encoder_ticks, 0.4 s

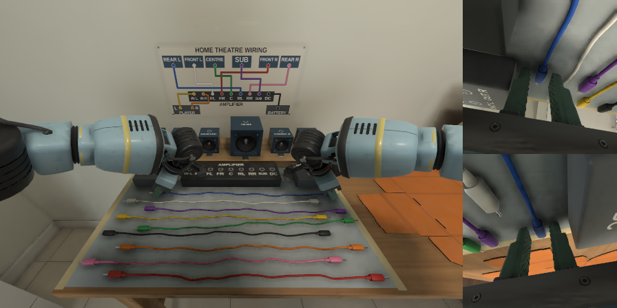R joints 136 30 -120 86 -98 96 -36, 581 -314 18, 0 -57 -82, 100 -1 0, 23. L joints 134 20 -117 80 -94 98 -33, 587 232 20, 0 57 -82, -100 1 1, 23. Torso joints 314. Base. Head 0 37. Camera 230 0 429, 80 0 -60, 0 -100 0
3592,2394,687,3028,934,3138,1641,23,3569,2270,720,2962,975,3167,1674,23,314,0,0,2048,2049,2466

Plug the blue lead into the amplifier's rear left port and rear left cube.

3590,2392,687,3027,934,3138,1643,0,3566,2269,719,2958,975,3166,1677,0,314,0,0,2048,2049,2466
